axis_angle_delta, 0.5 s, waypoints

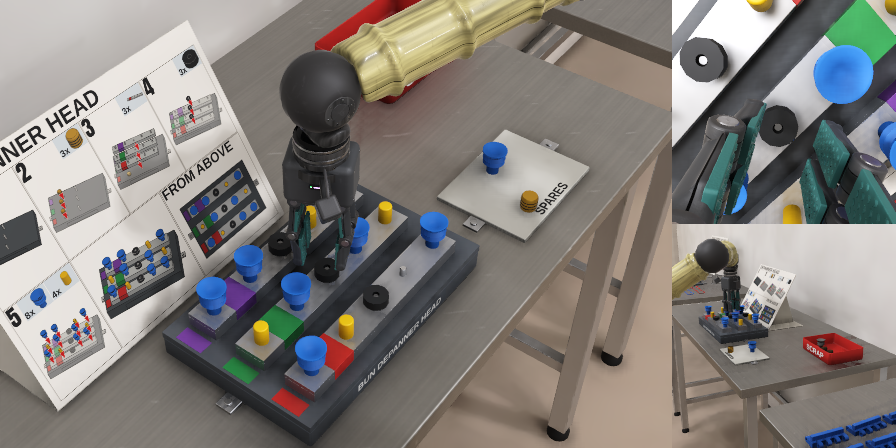R 692 -174 966, 0 0 -100, 98 21 0, 38. Base. Camera 343 642 1871, 27 -66 -70, -93 -38 0

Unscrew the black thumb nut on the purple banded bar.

position: 6.5 -1.6 1.1; rotation: -0.01 0.00 -1.00 19.7
base: 0.0 0.0 0.0
